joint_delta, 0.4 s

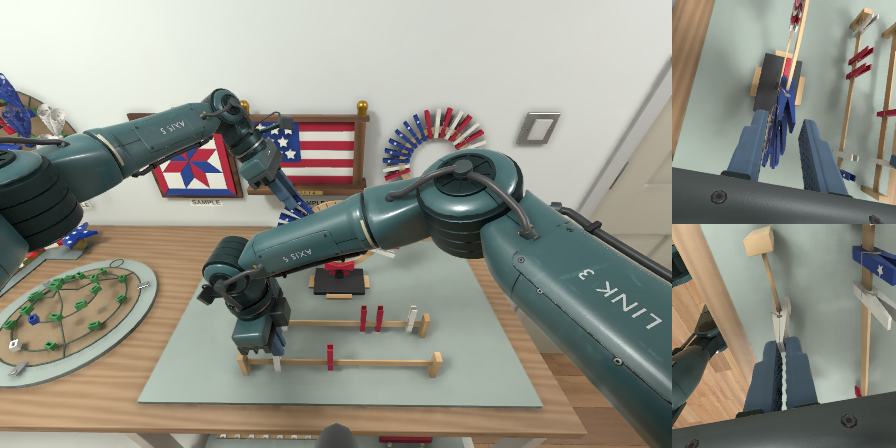R joints 96 -16 -117 74 -76 74 -4, 386 106 961, 0 -17 -98, 100 -1 0, 6. L joints 95 20 -93 47 -57 79 -67, 622 95 1127, -1 -52 -85, -100 1 0, 28. Torso joints 492. Base. Camera 116 0 1435, 80 0 -60, 0 -100 0

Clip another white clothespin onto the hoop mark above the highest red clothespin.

R571575564571528519488494 L500498500497500501499500 B500500500
